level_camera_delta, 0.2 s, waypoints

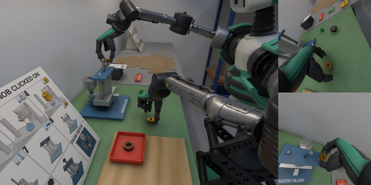R -138 207 721, 0 100 1, -91 -1 42, 24, tips 15 27 124, 24 66 125, 6 66 125, -11 43 56, -22 42 51. L 57 386 557, -1 100 1, 32 1 -95, 68, tips 15 -5 125, 24 -88 126, 6 -88 126, -10 -40 66, -21 -40 59. Base. Camera 422, 1 46 89, 100 -2 0

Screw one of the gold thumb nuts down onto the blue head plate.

R501506501500500500485t501506499i499496499m500497499r500500502l501499502 L500500500500500500501t500501500i500500500m500500500r500500500l500500500 B500500500
